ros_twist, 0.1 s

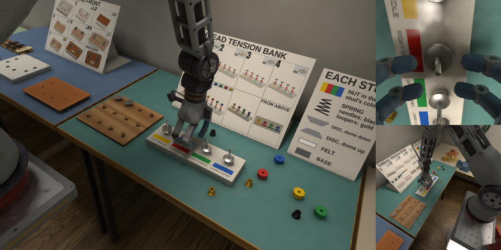R 643 -138 49, -1 0 -100, 100 1 -1, 45, tips 18 -30 131, 18 32 131, -18 26 131, -18 -26 130. Base. Camera 120 -429 575, 68 40 -62, 55 -84 6

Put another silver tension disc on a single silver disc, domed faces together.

twist: {linear: {x: 0.000, y: 0.000, z: 0.000}, angular: {x: 0.00, y: 0.00, z: 0.00}}
gripper: {position: 0.042}
thumb: {thumb_x: 0.000, thumb_y: 0.000, thumb_z: 0.000}
index: {index_x: 0.000, index_y: 0.000, index_z: 0.000}
middle: {middle_x: 0.000, middle_y: 0.000, middle_z: 0.000}
ring: {ring_x: 0.000, ring_y: 0.000, ring_z: 0.000}
cmd_vel: {linear: {x: 0.000, y: 0.000}, angular: {z: 0.00}}
